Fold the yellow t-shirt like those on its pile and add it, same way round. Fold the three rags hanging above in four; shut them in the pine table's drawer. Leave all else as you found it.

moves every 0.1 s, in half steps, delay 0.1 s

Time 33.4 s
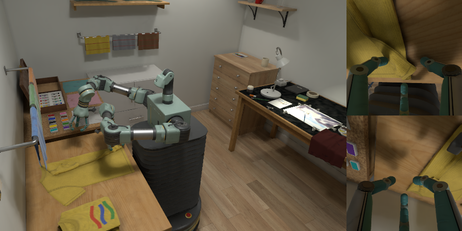C530 R365716571469594485536497407044t500470646i526515646m473515647e385674648 L421748572519596478437529572079t500548647i541476647m459476646e434689518

L525484470
L523478474
L525476470
L528478465
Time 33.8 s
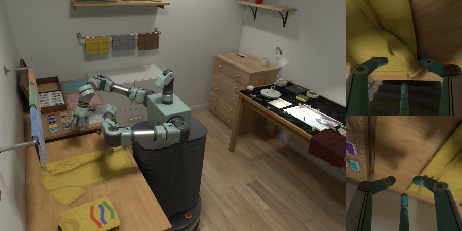C530 R365716571469594485536497407044t500470646i526515646m473515647e385674648 L425746567519596478437529572079t500548647i541476647m459476646e435688513

L535482457
L542486449
L548494442e526512435
L552500439
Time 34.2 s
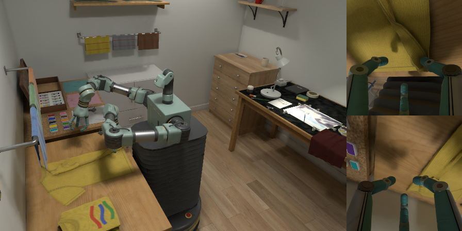C530 R365716571469594485536497407044t500470646i526515646m473515647e385674648 L430744561519596478437529572079t500548647i541476647m459476646e438687505

L553508442
L552510444
L550512443
L550508443
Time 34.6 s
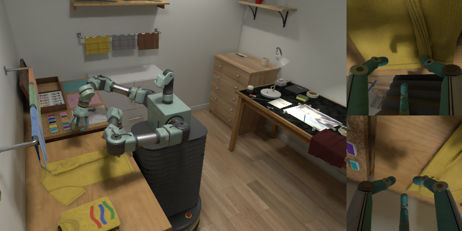C530 R365716571469594485536497407044t500470646i526515646m473515647e385674648 L438745551519596478437529572079t500548647i541476647m459476646e443690495

L545502445
L539494452
L528492467
hold
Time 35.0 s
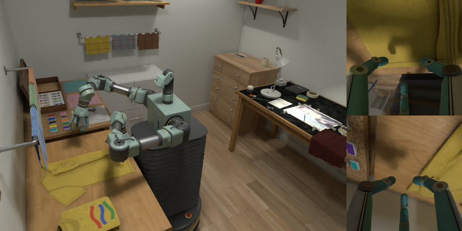C530 R365716571469594485536497407044t500470646i526515646m473515647e385674648 L445745542519596478437529572079t500548647i541476647m459476646e448690487

hold
hold
hold
R503492499 L502494501
R503480499e499486496 L502482501e501488498
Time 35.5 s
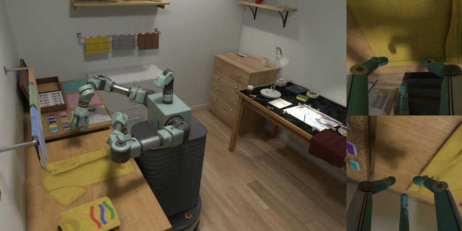C530 R365716571469594485536497407044t500470646i526515646m473515647e385674648 L445745542519596478437529572079t500548647i541476647m459476646e449690486

R503460499e499468496 L502462501e501470498
R504442501e499450496 L502442501e503450499
R504430501e501440496 L503432499e503438497
R504436501e499444496 L503438499e503442497
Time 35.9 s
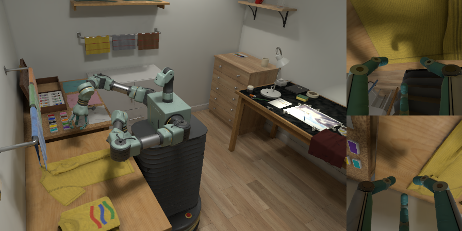C530 R365710571469594485536497407044t500470646i526515646m473515647e385667648 L445739542519596478437529572079t500548647i541476647m459476646e449683487

R503440499e499446496 L503442499e503444497
R503450499e497452497 L502452501e501452498
R503464499e497464497 L502466501e501464498
hold
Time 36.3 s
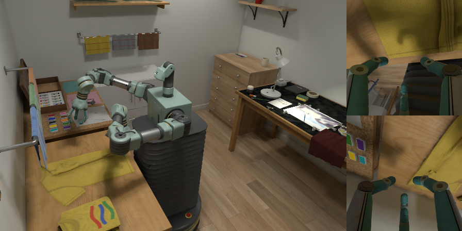C530 R365701571469594485536497407044t500470646i526515646m473515647e385659648 L445730542519596478437529572079t500548647i541476647m459476646e449675486

hold
hold
hold
hold
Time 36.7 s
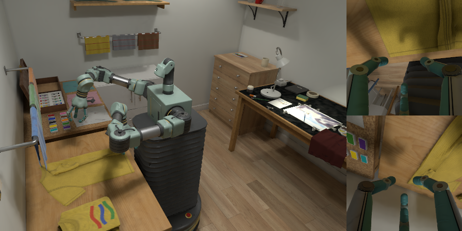C530 R365700571469594485536497407044t500470646i526515646m473515647e385658648 L445729542519596478437529572079t500548647i541476647m459476646e449674487

R515504499501500498500t500499500i501500500 L498486487498500506500t500494500i495503500m505503500
R530514499502498494500 L490474472498498514500t500488500i490506500m510506500
R552526496505498491500 L478458451494496525500t500488500i490506500m510506500
R568534493506496489500 L469446433491494533500t500488500i489506500m510506500
R580538488508496488500 L461442420489492539500t500496499i495503499m505502499
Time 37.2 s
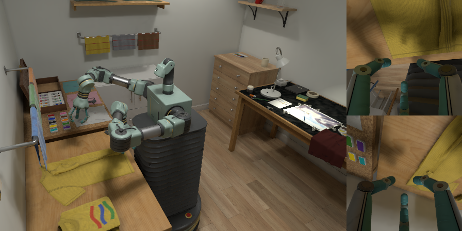C530 R370702571472595486537497407045t500469646i526515646m473515647e384659647 L443726537512596477434525571058t500536647i532482647m468481647e453668482

R583538485507496485500 L455444414489490541500t500488496i485508495m515508495
R584538481507496485500 L450452414491490541500t500498500i498501500m502501500
R583534479507496485500 L446458415494490542500t500491498i489506497m510506497
R580532476508496488500 L445466417499490542500t500503502i504498502m497498502
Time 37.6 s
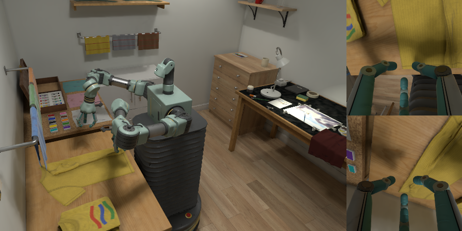C530 R383709568479597489539498408045t500469646i526515646m473515647e383662642 L435718524492596472426514566038t500528645i523487645m477486645e463659474

R576528473508494490500 L443470416505488542500
R576524468506494489500 L441474417510486541500
R577524464506494489500 L438478419512486540500e571542443
R576522462506496489500 L434482419512486540500
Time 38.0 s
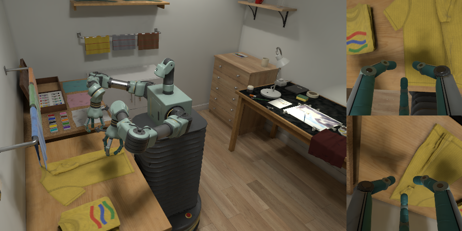C530 R395714564485599493541499409045t500469646i526515646m473515647e383665633 L425713511473593473421495561043t500529646i525485646m475485646e475661464

R574520459506496489500 L432484419512486540500
R564516464505496491500 L440488427510488535500
R552512471503496492500 L452492442508490528500
R533506482 L470494465504494518500
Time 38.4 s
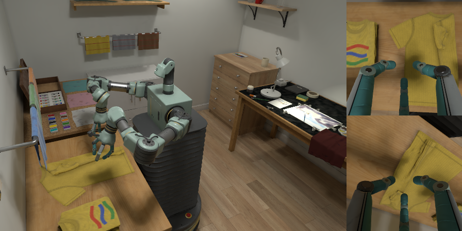C530 R406717557491599496543500410045t500469646i526515646m473515647e383667623 L414711498457587477420475554043t500530646i526485646m475485646e484669458

hold
hold
R501498503500500500500
hold
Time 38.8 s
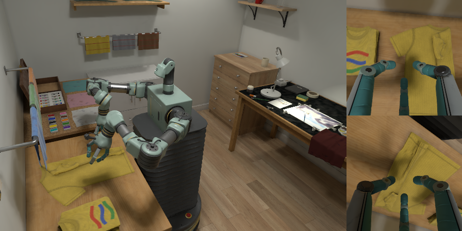C530 R409718556492600496544500410045t500469646i526515646m473515647e384668621 L411711495452585477420469552043t500530646i526485646m475485646e486670457

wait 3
L501498504
R501498504 L500496506
hold
hold
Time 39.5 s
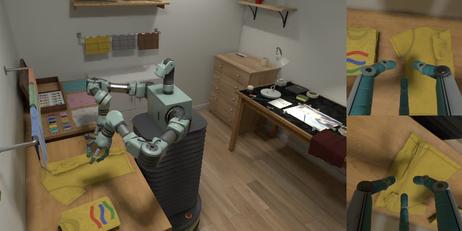C530 R409718556492600496544500410045t500469646i526515646m473515647e384668621 L410711495452585477421469552043t500530646i526485646m475485646e485670458

hold
hold
R516502490 L494506494501498496500
R531510476503500499500 L482516484504496493500
R555520455 L466530470508494488500
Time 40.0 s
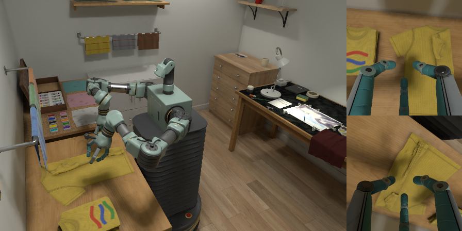C530 R410719555492600496544500410045t500469646i526515646m473515647e384668619 L409712495454586477420470552043t500530646i526485646m475485646e485671458

R573528440505500497500 L453540457511492485500
R586534429505500497500 L447548449513492481500
R592538425505500497500 L444552446516490478500
R592542425505500497500 L442554445516490476500
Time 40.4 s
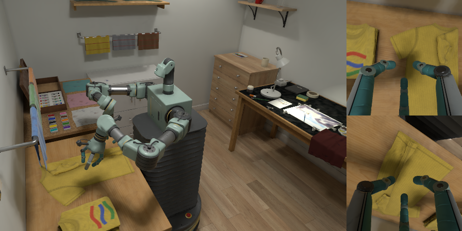C530 R420723546494600499544502410045t500469646i526515646m473515647e388672603 L403718488462590481416474547043t500530646i526485646m475485646e481674459

R590546426506500496500 L442558447517488474500
R586552431508500496500 L441566449518488472500
R580560436508500496500 L440574451518486470500
R573568438509500499500 L440584453518488470500
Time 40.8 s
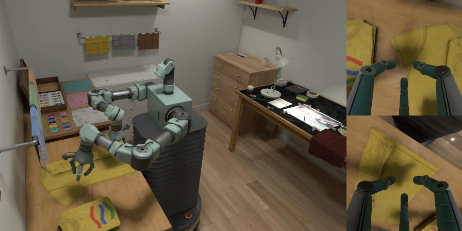C530 R434731534495600503544505410045t500469646i526515646m473515647e397677587 L394728480477597488410483539043t500530646i526485646m475485646e472678464

R567574444508500501500 L443590456516488471500
R552570458508500501500 L454584466514490475500
R534558473506500502500 L468570475511492480500
R519538487 L483542488506494487500
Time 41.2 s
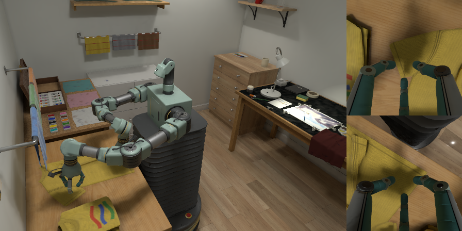C530 R444742525496600508544509411045t500469646i526515646m473515647e405684576 L385742473493600497406495533043t500530646i526485646m475485646e459683474

R508518496502500501500 L495520496
R504506499
hold
hold
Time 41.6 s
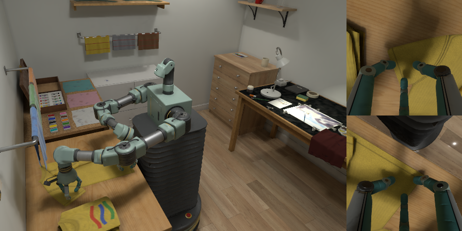C530 R446746524495599510544511411045t500469646i526515646m473515647e407686574 L384746472497600499405498531043t500530646i526485646m475485646e456684477

hold
R501498503 L501498503
R502508501 L499508502
R503518497 L499520502
R503522497 L499522502
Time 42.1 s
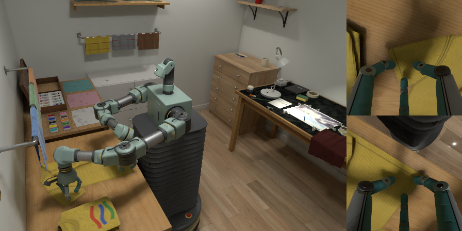C530 R446747524495599510544511411045t500469646i526515646m473515647e407687574 L384747472497600498405498531043t500530646i526485646m475485646e456685477

R503516499 L501516503
R501510503 L501508503
R501506503 L503506503
R501506504 L503506503
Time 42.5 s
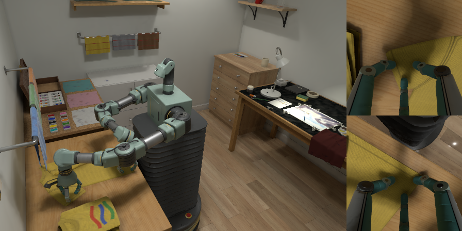C530 R446750523495599510544511411045t500469646i526515646m473515647e407689574 L384750472497600499405498531043t500530646i526485646m475485646e456687478

R501506504 L503506503
R501506504 L501506503
R501506503 L501506503
R501506503 L501506503
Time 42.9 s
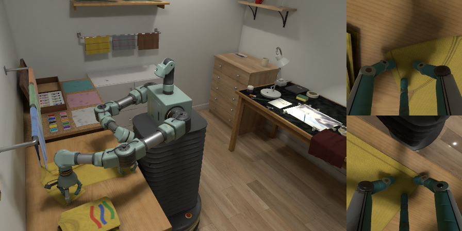C530 R446751523495599510544511411045t500469646i526515646m473515647e407689574 L384752472497600499405498531043t500530646i526485646m475485646e456687478

Lm499500501
Rm500501500 L501504503
Ri501501501
Lm498500501
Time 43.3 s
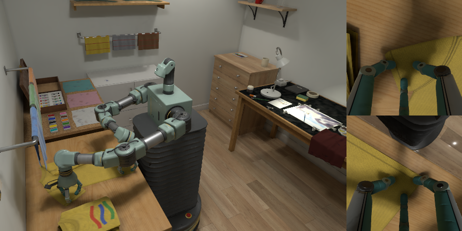C530 R446751523495599509544510411045t500469646i526515646m473515646e407690574 L384752472497600499405498531043t500530646i526485646m475485646e455688478

Ri502501501
Li500500501m498500502
Lt500501500
Ri502502502
Rm499502501 Lm497501501
Rt500504500i498499501m503500500 Lt500496500i496502500m502503501
Ri496498500m504499500 Li495503500m504503500
R497504501t500504500m504498500 L501504504t500495500i495503500
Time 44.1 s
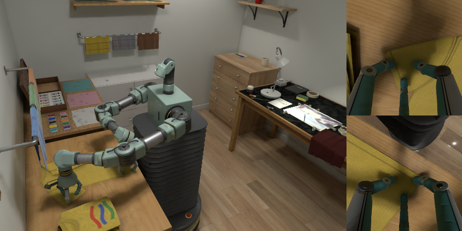C530 R446751523496599509544510411042t500471646i525514646m474515646e407690574 L384752472497600499405498530040t500528646i524486647m476486647e455687479

Rt500504500i496498500m504498500 L500504506t500495500i495503500m504503500
Rt500504500 Lt500495500i495503500m504502500
R497504501t500504501i497499501m503498501 L500504506t500495500i495503500m503502500
R498504499t500504500i497499501m503498501 L502504507t500495500i495503500m503502501
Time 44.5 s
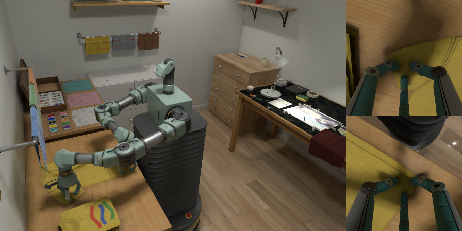C530 R446752523496599509544510411032t500476646i521512646m478512646e407690574 L383752472497600499405498531028t500522647i518490647m481489646e455687479

Rt500505500i497499501m503498501 L502504507t500495500i495503500m503502501
R498504499t500506500i496499501m504498501 L502504507t500495500i495503500m503502501
Rt500505500i496499500m504498500 L500504506t500495500i495503500m504503500
Rt500505500i496498500m505498500 Lt500495500i495503500m504503500
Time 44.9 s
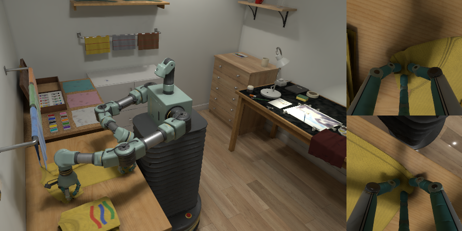C530 R445752522495599509544510411021t500483647i516509646m482509647e407690574 L383752473497600499405498531015t500516647i512493647m485491646e455688479

R498504499t500505500i496498500m505498500 L500506506t500495500i495503500m504503500
Rt500505500i496499501 L500504506t500495500i495503500m504503500
Rt500505500i496499501m504499500 Lt500495500i495503500m504503500
R499504502t500505499i496499500m505499500 L500504506t500494500i495503500m504503500
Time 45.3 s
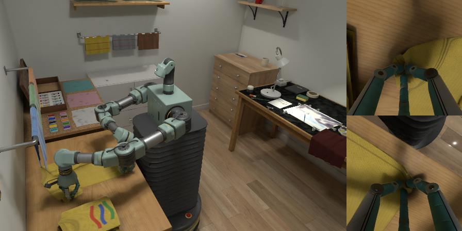C530 R445752522495599509544510411012t500489647i513506646m486507646e408690574 L383752473497600498405498531007t500511647i508495647m488493647e455687479

R499504502t500506500i496498500m505499500 Lt500494499i499501499m505503500
Rt500505500i496498500m505498500 Lt500498498m506504499
Rt500506500i498500500m501501500 Lt500495498i496504498m503503498
R499504502t500507499i500501500 Lt500487493i483511490m514509491
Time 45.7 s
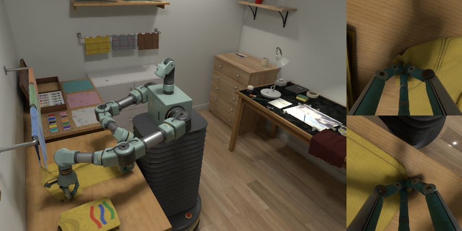C530 R445751522495599509544510411006t500493648i511505647m488506647e408689574 L383751474497600498405498530005t500510648i508495648m491493648e455687479

Rt500508496i492496496m509496496 Lt500478487i472516480m524515481
Rt500516490i480489488m521489488 Lt500472481i466520470m531519473
Rt500524483i470483477m529484478
Rt500525481i469481474m527485477 Lm530518474
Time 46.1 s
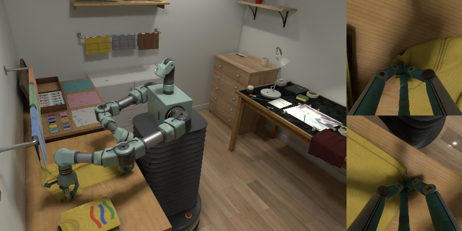C530 R445752522495599510544511411000t500496647i509506646m493503645e408689574 L382751474497600498405498531002t500508647i507495648m492494647e455687479

Lt500473482i467520471
Ri472483476
Rt500524483i473484477
hold
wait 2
